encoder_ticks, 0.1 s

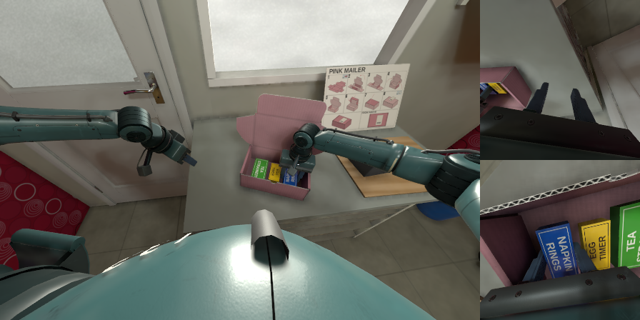R joints 72 30 -92 84 75 -77 65, 494 -138 18, 1 0 -100, 15 99 0, 50. L joints 106 65 -120 124 71 -52 37, 438 231 134, 37 -19 -91, 47 88 0, 44. Torso joints 428. Base. Head 7 49. Camera 107 10 533, 66 9 -75, 13 -99 0
2867,2394,998,3009,2901,1170,2784,50,3249,2792,678,3464,2853,1452,2471,44,428,0,0,2048,2133,2601

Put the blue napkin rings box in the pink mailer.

2867,2394,999,3008,2902,1170,2783,49,3250,2788,681,3456,2869,1458,2447,44,428,0,0,2048,2134,2601
